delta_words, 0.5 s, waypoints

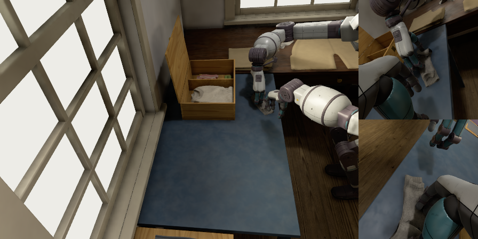R 353 1118 1378, 6 97 25, -18 26 -95, 65, tips 21 15 153, 30 100 155, 6 101 155. L 388 1047 1150, 0 100 0, 35 0 -94, 50, tips 21 -23 153, 30 -94 154, 5 -93 154. Base. Camera 1156, -8 67 74, 99 11 0

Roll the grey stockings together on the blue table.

R left 2 down 2 near 10 tipaway 6 ccw 1 tipright 1 close 21t500512500i500488500m500489500 L open 1t500500500i500500500 B500500500
